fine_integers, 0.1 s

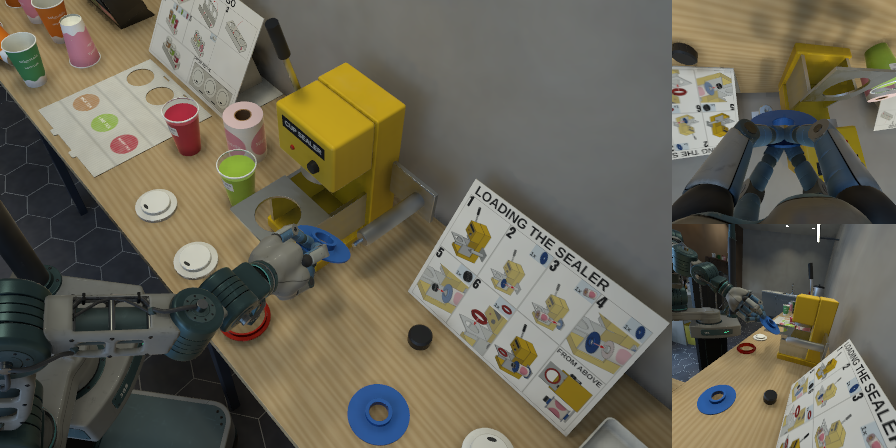R 495 215 247, 32 78 -54, -38 63 67, 3, tips 0 -11 156, 11 0 156, 0 11 157, -12 0 156. Base. Camera 624 -417 1150, -8 61 -79, 99 14 1
49467,21481,24728,-2947,23917,11416,337,0,-1092,15593,1129,0,15614,0,1144,15702,-1154,0,15644,0,0,0

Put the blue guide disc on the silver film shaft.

51276,22205,24566,-2233,25311,9565,0,0,1559,13816,-2469,0,12588,0,-2772,12467,2654,0,12546,3,1,-2
